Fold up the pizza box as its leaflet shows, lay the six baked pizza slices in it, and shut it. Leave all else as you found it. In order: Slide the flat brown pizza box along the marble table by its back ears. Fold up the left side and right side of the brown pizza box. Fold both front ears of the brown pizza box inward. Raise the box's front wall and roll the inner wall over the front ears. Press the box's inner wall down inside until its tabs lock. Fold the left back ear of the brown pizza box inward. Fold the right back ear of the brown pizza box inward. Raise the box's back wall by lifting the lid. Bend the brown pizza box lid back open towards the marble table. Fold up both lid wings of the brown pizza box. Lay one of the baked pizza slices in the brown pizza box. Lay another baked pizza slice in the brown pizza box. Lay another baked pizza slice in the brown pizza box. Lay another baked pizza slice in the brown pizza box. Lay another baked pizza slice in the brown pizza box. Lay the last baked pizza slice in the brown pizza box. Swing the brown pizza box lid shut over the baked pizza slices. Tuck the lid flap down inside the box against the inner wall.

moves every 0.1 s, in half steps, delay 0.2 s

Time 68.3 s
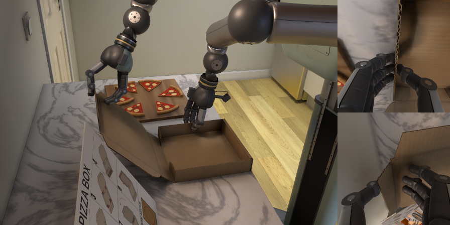C531 R452615467453576455579559518032t500474644i523535646m500524646r477524646e510540568 L522658497475597495518500402000t500511644i523495646m500496646r477496646e545553436

R530524502494500531500t500501499
R524522503497500517500i500501501
R513516501499498503500 Li500509496r500504498
R484510494503498486500t500506499i500504501
R456506488507498471500t500510498i500503501m500498500r500498500
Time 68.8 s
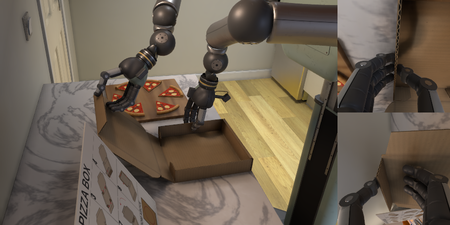C531 R456619468432554450557582512041t500468645i523525645m500526646r477526646e511547575 L522658497475597495518500402000t500511644i523495646m500496646r477496646e545553436

R440514485510500457500t500511498i500500501m500497500r500497500
R442518488508502451500
R473490506495510453500t500505499e496492472
R508460530480522456500m500499500r500499500e507488524
R535472556468538449500t500501500e513508563
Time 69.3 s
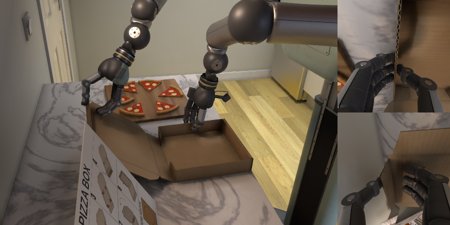C531 R445623465451574454577561517032t500475644i523527646m500524646r477524646e508546565 L522658497475597495518500402000t500511644i523495646m500496646r477496646e545553436

R548500569461548437500t500497500m500503500r500503500
R547522570462550432500t500493501i500502500m500505500r500505500
R542532566465550427500t500495501
R534542554467548426500m500502500
R528550546469548425500
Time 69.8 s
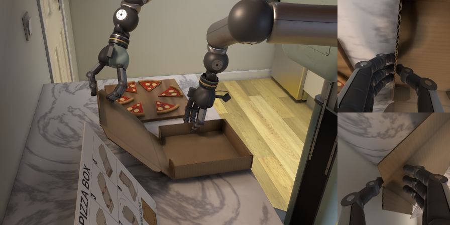C531 R453620480475579444596511474036t500472644i523527646m500526646r477526646e513550581 L522658497475597495517500402000t500511644i523495646m500496646r477496646e545553437

R524566537472548422500
R517576529477546422500t500501499
R511572519482538433500t500501499
R508556512487526451500t500501500
R506532506494514473500
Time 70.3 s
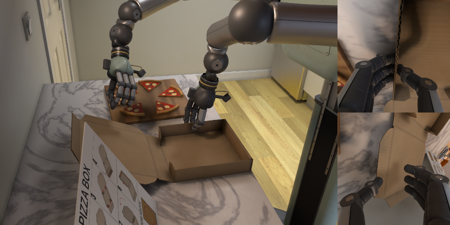C531 R460636492502569428556440443040t500470645i523528646m500528646r477528646e517566591 L522658497475597495518500402000t500511644i523495646m500496646r477496646e545553436

R504508502
hold
hold
hold
R502500499
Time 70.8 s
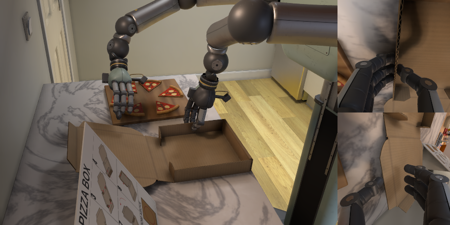C531 R461644494508564423532426442040t500470645i523528646m500528646r477528646e517572590 L522658497475597495518500402000t500511644i523495646m500496646r477496646e545553436

R502514499 L503498498499500503500
R504538502e497512488 L504492499498500508500
R507548493500502500500e497520485 L506486501498502511500
R509542474e494524477 L507486500498502508500
R515528454e489522469 L506490498499500506500
R517510436e488516465
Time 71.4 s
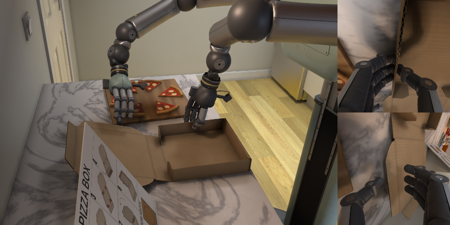C531 R461651493508564423532426441039t500471645i523528646m500528646r477528646e517575588 L522656497470595495517500401000t500511644i523496646m500496646r477495646e545552437

R519498446501492512500e491506475 L501502504501500497500m500507497r500506497
R519496482504480528500e495490496 L498508511501502490500
R514496522506480530500 L499508524502504489500
R510494547502490518500 L504504538501504494500
R507498553 L506504542499504498500
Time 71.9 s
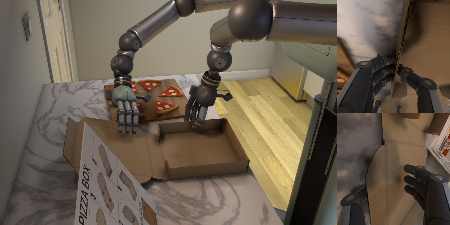C531 R465655482507566425543430443039t500471645i523528646m500528646r477528646e515577583 L522656498472596495517500401000t500512644i523496645m500496646r477495646e545552438

R505498547501502502500 L507506539500504500500
R506498530500504500500 L505504526
R503498512
hold
L502504499
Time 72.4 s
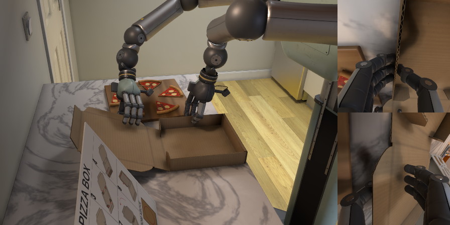C531 R466654494503567426550435444039t500471645i523528646m500528646r477528646e519575592 L523658508474597496514499401000t500512644i523496646m500496646r477496646e545554446

hold
hold
hold
hold
R502496499
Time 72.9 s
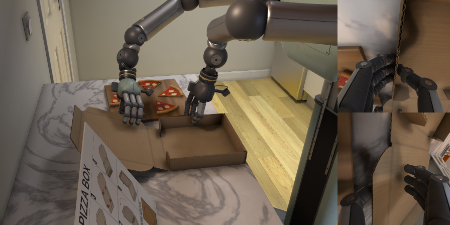C531 R466655494503567426550434443039t500471645i523528646m500528646r477528646e520575593 L523658508474597496514500401000t500512644i523496646m500496646r477496645e545554446

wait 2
R503498501
R498496501501502502500 Lt500490496i500506497m500505498r500503499
R474488498502516511500 Lt500497499i500502499m500502500r500501500
R450476497504530521500 Lt500501500i500499500m500499500r500499500
R444472499504534524500
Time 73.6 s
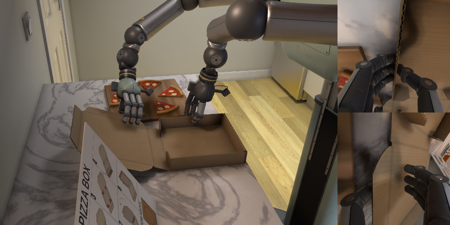C531 R466654495503567426550435443039t500471645i523528646m500528646r477528646e520574593 L523658508474597496514500401000t500512644i523496646m500496646r477496645e545554446

R447474500502532521500 Li500499500m500499500r500499500
R468482499499520513500 Lt500501500i500499500m500499500r500499500
Lt500503500i500497500m500497500r500497500
R503498498 Lt500508500i500491500m500491500r500491500
R503498498501500502500 Lt500511500i500487500m500486500r500486500
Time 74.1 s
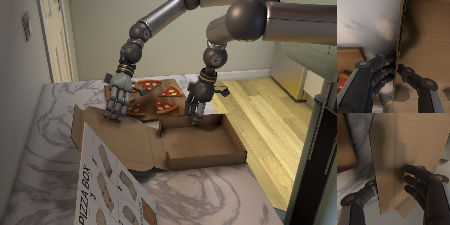C531 R452649495473566430543444430039t500471645i523528646m500528646r477528646e522575597 L523658508474597496514500401002t500514644i523494646m500494646r477495646e545555446

L503496498t500512501i500485501m500485501r500485501
Lt500513501i500486501m500485500r500485501
L502498499i500490501
L502494499t500505500i500494500
L502470499t500501500
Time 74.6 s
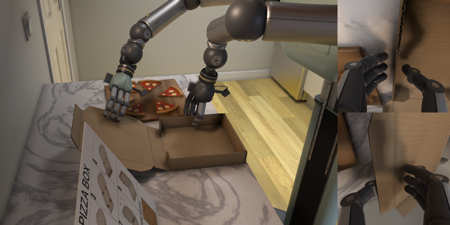C531 R452649495472566431544444429040t500471645i523528646m500528646r477528646e522575597 L523658508474597496513500401031t500527645i523478647m500478647r477478646e545555446

L499446491503500501500t500498500e501462480
Re498498497 L487444463509504503500
L473458431516506509500t500499500
L464474411519508511500
L463488405522510512500
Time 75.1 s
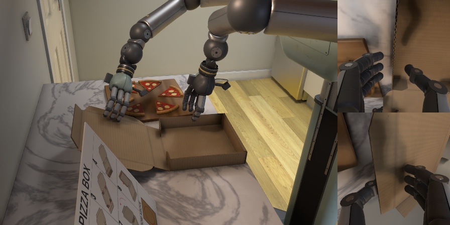C531 R452649495472566430544444429039t500471645i523528646m500528646r477528646e522575597 L522650505473596499512503401040t500530645i523472647m500472646r477472647e545548439

L462496407523510513500
L461498406523508513500
L464496406523508513500e564522366
L463496405522508514500e571520380
L463496405522508514500
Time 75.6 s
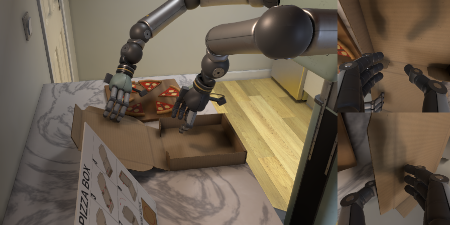C531 R452649495472566431544444429039t500471645i523528646m500528646r477528646e522574597 L510646481463591521503523403040t500530645i523472647m500472646r477472647e554549400

L463498405522510514500
L461498406520510515500
L464498411520508515500
L472498425518506512500
L478498442514504510500e532514476
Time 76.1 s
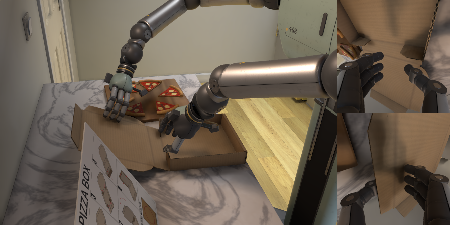C531 R452649495472566431544444429040t500471645i523528646m500528646r477528646e522574597 L499645456455579541491542410040t500530645i523472647m500472646r477472647e576556372

L487498470
L496498491
hold
hold
hold
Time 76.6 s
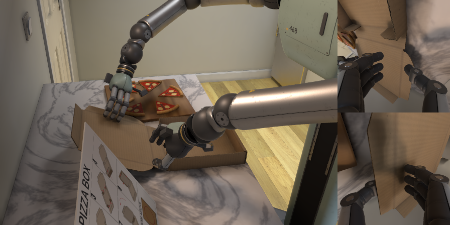C531 R452649495472566431544444429039t500471645i523528646m500528646r477528646e522574597 L493644443451571550484550415040t500530645i523472647m500472646r477472647e584559366

hold
L503498501
R503498498 L504498502
hold
hold
hold
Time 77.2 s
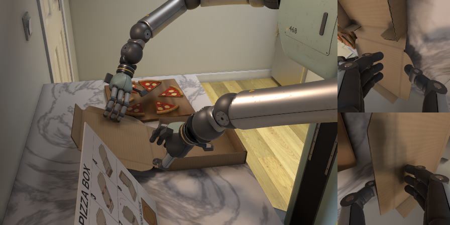C531 R452649494472566431544444429039t500471645i523528646m500528646r477528646e522574597 L494645444451571550485550415040t500530645i523472647m500472646r477472647e584559366

L492526496
L480554492
L473562492
L471552493
L462524494
R508500502 L455496494
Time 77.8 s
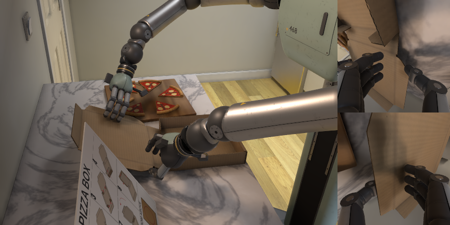C531 R452649494472566431544444429039t500471645i523528646m500528646r477528646e522574597 L490654442451571550485550415040t500530645i523472647m500472646r477472647e581565368

R534508504503502501500 L458484502e469494526
R560516508 L465484512e467494527
R570518508503502501500e521502527 L471486514e473496525
R563516508503502501500 L479488512
R542508501 L488492508
